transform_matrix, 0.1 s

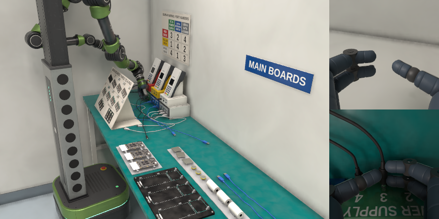R 461 17 817, 11 -2 -99, 7 100 -1, 5, tips 0 -12 129, 12 10 130, -12 10 130. L 391 231 1212, 98 3 19, 19 1 -98, 21, tips 0 19 129, 12 -19 130, -12 -18 131. Base. Camera -471 -1793 1557, 48 79 -38, 85 -52 0
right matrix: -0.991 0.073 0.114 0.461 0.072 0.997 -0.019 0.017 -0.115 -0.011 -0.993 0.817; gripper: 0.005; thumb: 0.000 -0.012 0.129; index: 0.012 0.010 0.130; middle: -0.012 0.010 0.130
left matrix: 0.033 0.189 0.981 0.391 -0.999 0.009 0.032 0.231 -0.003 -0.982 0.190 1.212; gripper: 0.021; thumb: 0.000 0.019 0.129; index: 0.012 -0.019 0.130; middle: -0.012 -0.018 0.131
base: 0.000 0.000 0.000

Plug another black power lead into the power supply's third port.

right matrix: -0.991 0.073 0.115 0.465 0.071 0.997 -0.019 0.016 -0.116 -0.011 -0.993 0.818; gripper: 0.000; thumb: 0.000 -0.009 0.128; index: 0.012 0.005 0.126; middle: -0.012 0.006 0.128
left matrix: 0.033 0.190 0.981 0.392 -0.999 0.010 0.032 0.231 -0.004 -0.982 0.190 1.212; thumb: 0.000 0.020 0.128; middle: -0.012 -0.019 0.131
